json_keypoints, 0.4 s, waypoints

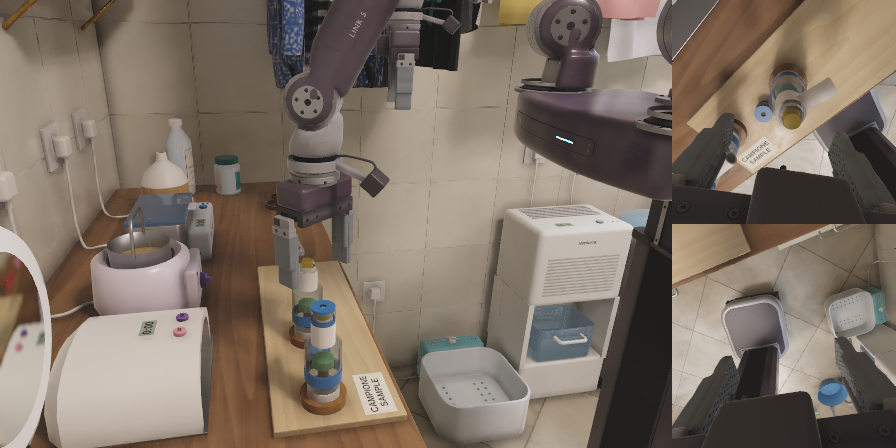R 329 -242 1120, 0 0 -100, 0 -100 0, 94. L 483 100 939, -1 0 -100, -69 -72 1, 93. Camera 475 720 1236, -3 -93 -36, -100 3 1
{"right": {"points": [329.2, -241.6, 1239.9, 329.3, -184.8, 1119.8, 329.3, -298.8, 1120.0]}, "left": {"points": [483.9, 100.9, 1058.9, 444.2, 59.3, 939.3, 522.2, 141.3, 938.4]}}

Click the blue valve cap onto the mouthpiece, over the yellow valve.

{"right": {"points": [329.3, -241.5, 1239.9, 329.3, -184.7, 1119.8, 329.3, -298.7, 1120.1]}, "left": {"points": [458.9, 131.0, 1017.2, 404.3, 114.1, 897.4, 512.2, 148.5, 896.9]}}
